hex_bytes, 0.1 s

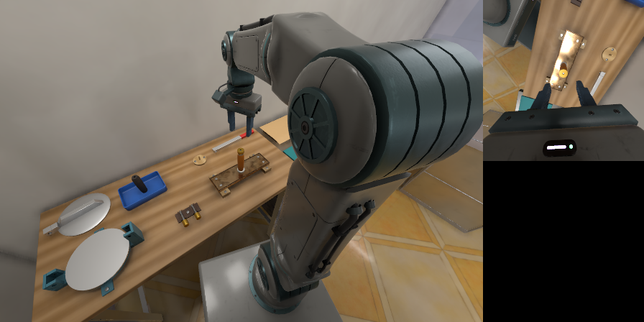R -3 346 453, 0 100 -1, -87 0 50, 50. Camera 580, 0 74 67, 100 0 0

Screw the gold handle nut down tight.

done
